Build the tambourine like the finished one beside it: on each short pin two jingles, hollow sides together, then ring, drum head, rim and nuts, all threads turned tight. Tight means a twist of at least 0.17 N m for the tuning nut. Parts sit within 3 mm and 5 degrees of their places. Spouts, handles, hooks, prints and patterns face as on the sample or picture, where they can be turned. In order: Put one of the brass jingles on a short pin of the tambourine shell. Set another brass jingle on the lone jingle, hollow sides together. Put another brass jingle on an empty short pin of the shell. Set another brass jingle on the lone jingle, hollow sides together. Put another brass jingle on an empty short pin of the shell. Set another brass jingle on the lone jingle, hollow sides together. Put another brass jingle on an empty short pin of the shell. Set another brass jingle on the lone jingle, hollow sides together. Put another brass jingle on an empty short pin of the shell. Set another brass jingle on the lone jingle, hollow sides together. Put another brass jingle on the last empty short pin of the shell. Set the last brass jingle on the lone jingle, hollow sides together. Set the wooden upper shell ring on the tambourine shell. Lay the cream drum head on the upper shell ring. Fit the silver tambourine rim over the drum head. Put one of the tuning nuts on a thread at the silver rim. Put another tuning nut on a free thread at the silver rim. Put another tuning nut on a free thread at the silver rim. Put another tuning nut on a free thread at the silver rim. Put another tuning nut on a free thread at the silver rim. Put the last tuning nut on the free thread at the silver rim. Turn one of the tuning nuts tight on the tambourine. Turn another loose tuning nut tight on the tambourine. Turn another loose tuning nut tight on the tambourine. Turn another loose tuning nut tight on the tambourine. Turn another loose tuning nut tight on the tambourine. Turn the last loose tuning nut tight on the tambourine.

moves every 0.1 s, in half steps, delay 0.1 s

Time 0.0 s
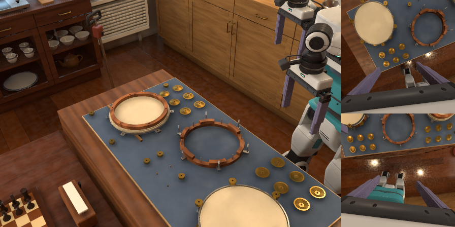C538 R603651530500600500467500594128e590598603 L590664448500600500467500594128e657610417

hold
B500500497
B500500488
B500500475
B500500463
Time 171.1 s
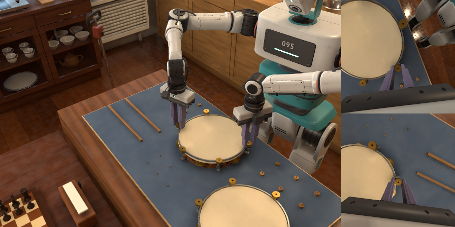C538 R498718508500600500428500569024e501639582 L562718477500600500598500521023e623626440

R500500500500612500500 L502500500500610500500
R500500500500612500500 L502500500500612500500
R500500500500612500500 L502500500500612500500
R500500500500610500500 L502500500500610500500e500508498
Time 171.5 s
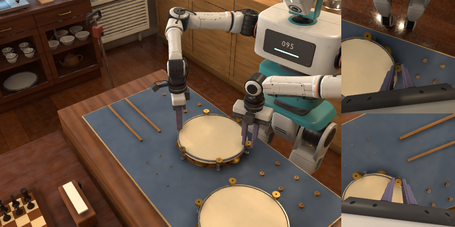C538 R498718508500600500502500600024e502637582 L562718477500600500582500442023e624630439

R500500500500610500500 L502500500500610500500
R500500500500612500500e502486498 L502500500500612500500
R500500500500612500500 L502500500500612500500
R500500500500612500500 L502500500500612500500
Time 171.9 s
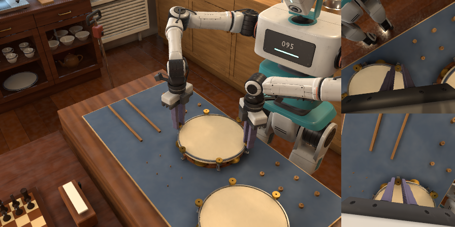C538 R498718508500600500575500566024e502636582 L562718477500600500512500401023e624633438

R500500500500612500500 L502500500500610500500
R500500500500610500500 L502500498498610500500
R500500500500610500500e503488497 L502500498498612500500
R500500500500612500500 L502500498500612500500
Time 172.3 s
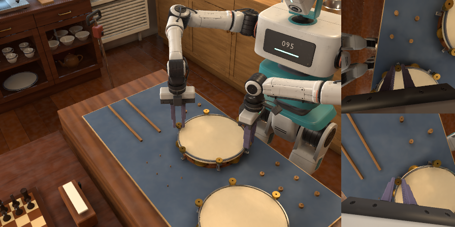C538 R498718508500600500599500489024e502635582 L562718477499600500435500424023e624636437

R500500500500612500500 L502500498500610500500e500504500
R500500500500610500500 L502500498498610500500
R502500500500610500500e503488495 L502500498498612500500
R502500500500612500500 L502500498498612500500
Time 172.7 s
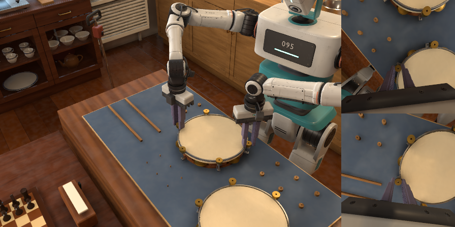C538 R498718508500600500558500419024e503633581 L562718477499600500400499497023e625637437

R502500500500612500500 L500500498498612500500
R502500500500610500500 L500500498498612498500
R502500500500610500500e505484495 L500500498500610498500
R502500500500612500500 L500500500500610500500
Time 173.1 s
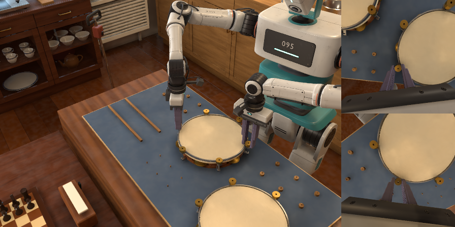C538 R498718508500600500479500402024e503630580 L562718477500600500431500572023e624640436

R500500500500612500500 L500500500500612502500e500500500
R500500500500608500500 L500500500500608502500
R500500500500588500500 L500500500500588500500
R500500500500562500510 L500500500500562500511
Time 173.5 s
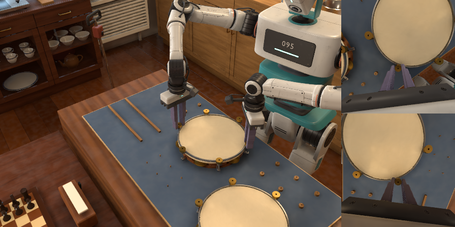C538 R498718508500600500414500449024e504627579 L562718477500600500506500600023e625640436

R500500500498514500500 L500500500500514500500
R500500500500466500500 L500500500500466500500
R500500500500430500500 L500500500500430500500
R500500500500408500500 L500498500500408500500
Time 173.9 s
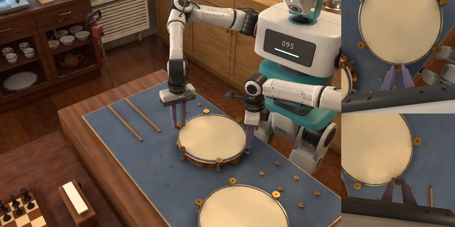C538 R498718508500600500408500461024e504627579 L562718477500600500519500598028e625641436

R500500500500398500500e497508503 L500498500500398500500e500488502
R500500500500398500500 L500500500500398500500
R500498500500398500500 L500500500500398500500
R500500500500398500500 L502500500500398498500
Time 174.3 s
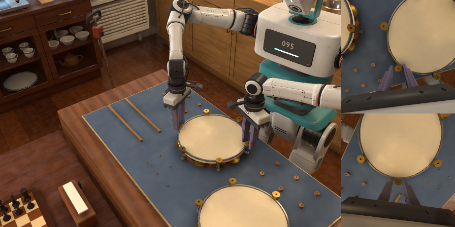C538 R498718508500600500456500410034e504629580 L562718477500600500450500586034e625639436

R500500500500398500500 L500500500500398500500
R500500500500398500500 L500500500500398500500e500488502
R500500500500398500500 L500500500500398500500
R500500500500398500500e500504502 L500498500500396500500
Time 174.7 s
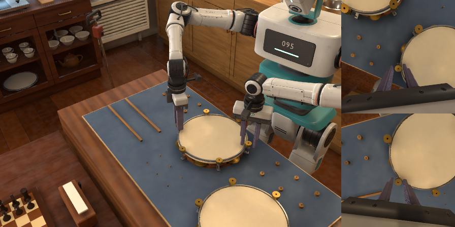C538 R498718508500600500531500405034e503632581 L562718477500600500404500527034e624638437

R500500500500396500500 L500500500500396500500
R500498498500396500500 L500500500500398500500
R500498500500398500500 L500500500500398500500e502488500
R500500500500398500500 L500500500500398500500
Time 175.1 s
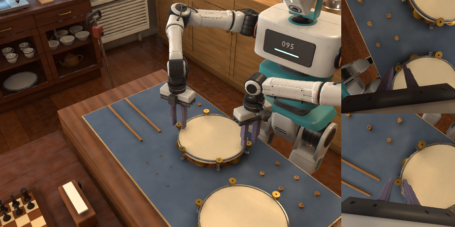C538 R498718508500600500589500454034e502633581 L562718477500600500412500452034e624637437

R500500500500398500500 L500498500500398500500
R500500500500398500500 L500500500500398500500
R500500500500398500500e500504502 L500500500500398502500e502486502
R500500500500398500500 L500500500500398502500
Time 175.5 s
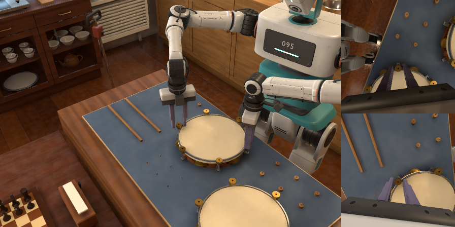C538 R498718508500600500596500528034e502636582 L562718477500600500470500405034e624635438

R500500500500398500500 L500498500500398500500
R500500500500398500500 L500500500500398500500
R500500500500398500500e500502500 L500500500500398500500e499484504
R500500500500400500479 L500500500500400500479
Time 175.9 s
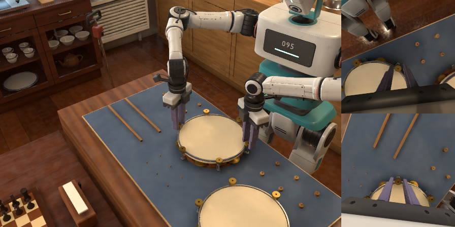C538 R498718508500600500550500587034e502637582 L562718477500600500544500410034e624632438

R500500500500418500500 L500500500500418500500
R500500500500440500500 L500500500500440500500
R500500500500468500500 L500500500500468500500
hold
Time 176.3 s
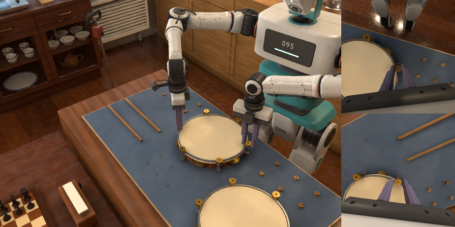C538 R498718508500600500491500600034e501638582 L562718477500600500588500452024e624630439

R500500500
L500500500500500500500
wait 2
R500500500500520500500 L500500500500522500500
R500500500500546500500 L500500500500546500500
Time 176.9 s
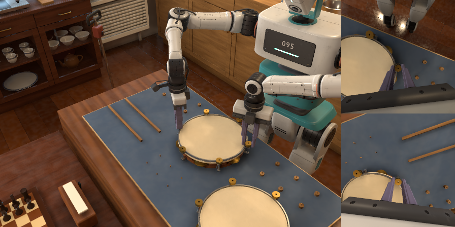C538 R498718508500600500488500599024e501638583 L562718477500600500589500455024e624629439

R500500500500572500500 L500500500500572500500
R500502500500590500500e502490492 L500500500500590500500
R500502500500598500500 L500502500500598500500
R500504500500600500500 L500502500500600500500
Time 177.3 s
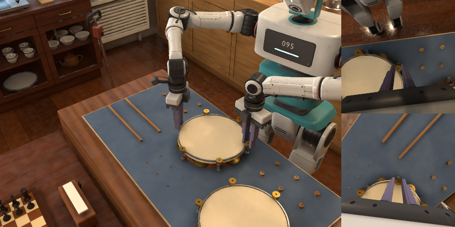C538 R498718508500600500544500590024e502637582 L562718477500600500550500414024e624632438

R500504500500600500500 L500502500500600500500e500508498
R500504500500600500500 L500504500500600500500
R500506500500600498500 L500504500500602500500
R500506500500602498500e503490497 L500504500500602500500
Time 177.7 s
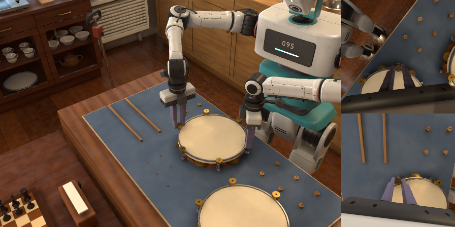C538 R498718508500600500593500536024e502636582 L562718477500600500478500403024e624634438

R500506500500602500500 L500504500500600500500
R500506500500600500500 L502504500500600500500e500502500
R500506500500600500500 L502504502500600500500
R500506500500600500500 L502504502500600500500
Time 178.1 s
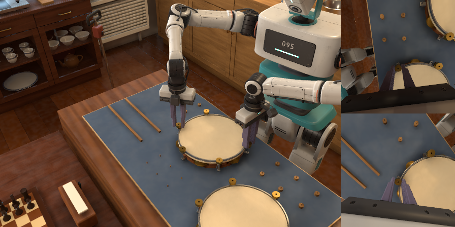C538 R498718508500600500593500462024e502634581 L562718477500600500417500444024e624636437

R500506500500600500500 L502504502500602500500
R500506500500602500500e503488497 L502504502500602500500
R500504500500602500500 L502504500500602500500
R500502500500596500500 L502504498500598500500
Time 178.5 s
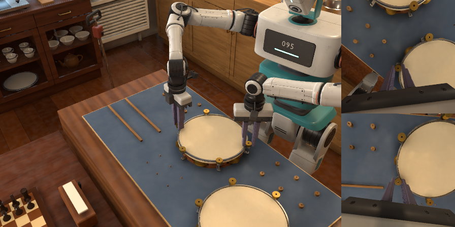C538 R498718508500600500542500409023e503632581 L562718477499600500401499516023e624638437

R500502500500580500500 L500502500498580498500
R500502500500560500500 L500502500498560498500
R500502500500536500500 L500502500500534500500
hold
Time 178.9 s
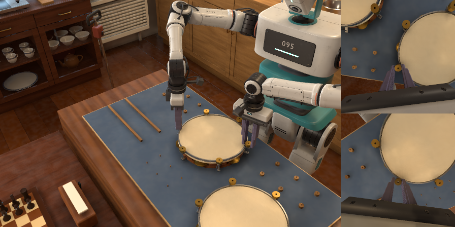C538 R498718508500600500491500400024e503631580 L562718477500600500423500563024e624639437

L500502500500504500500
hold
R500502500500502498512 L500502500500502500512
hold
R500502500500500500500
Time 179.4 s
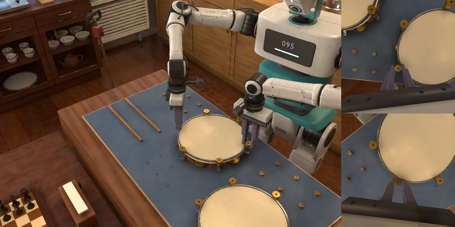C538 R498718508500600500488500401024e503631580 L562718477500600500424500565023e624639437

hold
hold
hold
R500496498500496500508 L500496500500496500508
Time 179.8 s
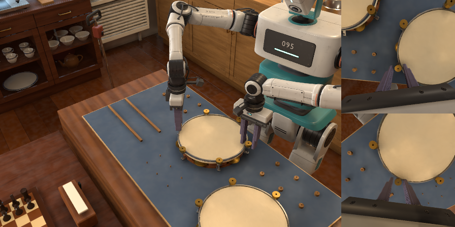C538 R498719508500600500488500401036e503631580 L562718477500600500424500566035e624639437

R499474494500476500500 L501474504500478500500
R500454484500452500500 L499456514500454500500e496468507
R503462451500422500500 L497462549500426500500e477466519
R504484419500400500500 L495482583500406500500e456474533
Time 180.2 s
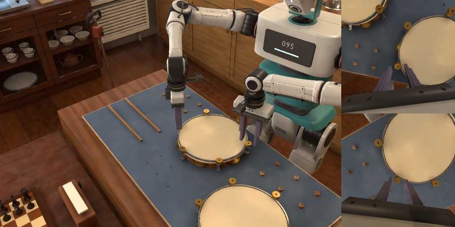C538 R498714506500600500506500400044e504629580 L562713478500600500414500551043e624636437

R506498401500390500500 L492496599500398500500e445478543
R507500399500388500500 L492500599500396500500e444478549
R507500405500388502500 L495500595502396500500e447480552
R506502413498388502500 L494502587502396500500
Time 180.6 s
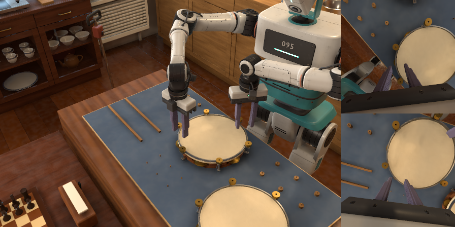C538 R499711487501600501575500434044e508633560 L561711498500600499402500481043e613631446

R504508437498388502500 L498508563502394500500
R500512463498388502500 L498512536502394500500
R500508484500388502500 L498508516502396500500
R499504494500388500500 L499502504500396500500
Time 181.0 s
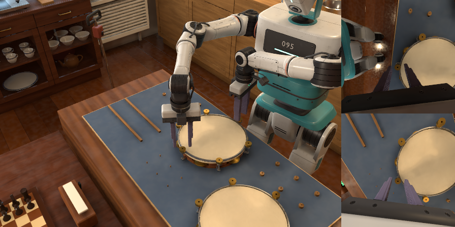C538 R500713473500600500599500512044e515639547 L560712512500600500444500417043e605627455

R500500498500388500500 L500500500500396500500
R498502502500390500500 L500500500500396500500e505474507
R498500502500390500500 L500500500500396500500
R500500500500388500500 L500500498500396500500
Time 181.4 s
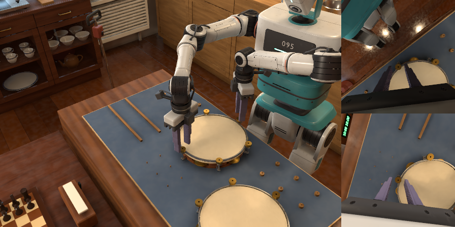C538 R500713473500600500558500582044e516641546 L560713513500600500518500402043e605623457

R500500500500388500500 L500500500500396500500
R500500500500388500500 L500500500500396500500
R500500500500388500500e500498500 L500500500500396500500
R500500500500388500500 L500500500500396500500
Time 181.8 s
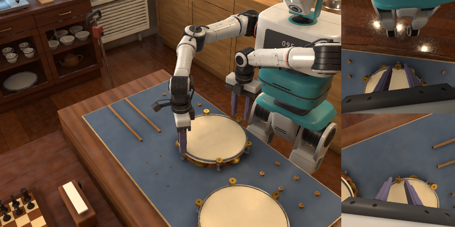C538 R500713473500600500478500598044e515642546 L560713513500600500582500443043e606618459

R502500500500390500500 L500500500500396500500
R502502500500398500500 L500500500500402500500e502470525
R500500500500434500500 L500500500500438500500
hold
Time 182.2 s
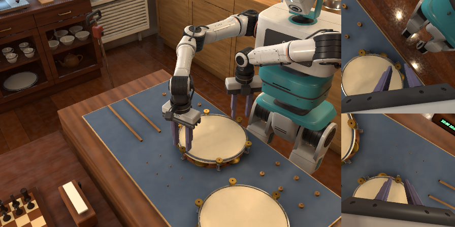C538 R500713473500600500414500551044e515642546 L560713513500600500599500516043e606612464

hold
hold
R500500500500500500500
hold
hold
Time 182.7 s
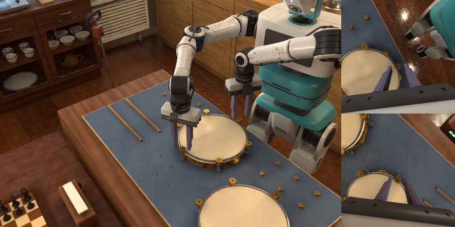C538 R500713473500600500409500542044e515642546 L560713513500600500597500525043e606611464

R500510500500492500492 L500504500500488500492
R500518500500484500500 L500508500500478498500
R500522500500488500500 L500510500500474498500
R500518500 L498510500500476500500
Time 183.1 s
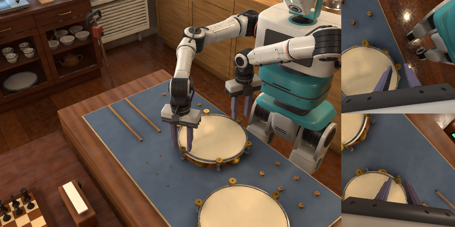C538 R500716473500600500406500535044e515644546 L560714512500600500594499535043e606611465

R500512500 L498514500500484500500
L500518500500492500483
L500514500
R500502500500504500483 L500510500500504500500
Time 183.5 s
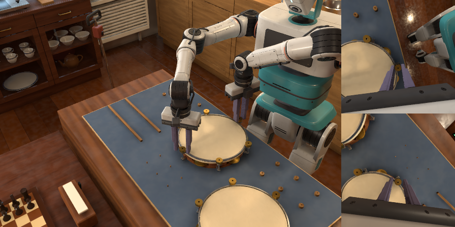C538 R500718473500600500406500535036e515645546 L559717512500600500589500545023e605611466

R500502500500524500500 L500508498500524500500
R500502500500548500500 L500506498500550500500
R500502500500578500500 L500504500500578500500
R498502500500600500500 L500504500500600500500
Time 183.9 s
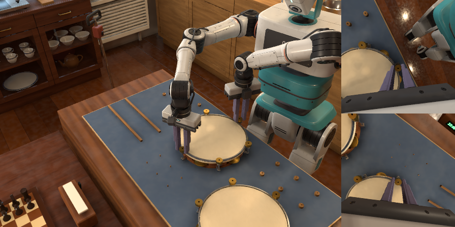C538 R500718473500600500418500558025e515645546 L559717512500600500598500521023e605613465

R498502500500608500500 L500504500500610500500
R498502500500610500500 L502504500500612500500
R498502500500612500500e503490497 L502504500500614500500
R498502500500612500500 L502504498500614500500
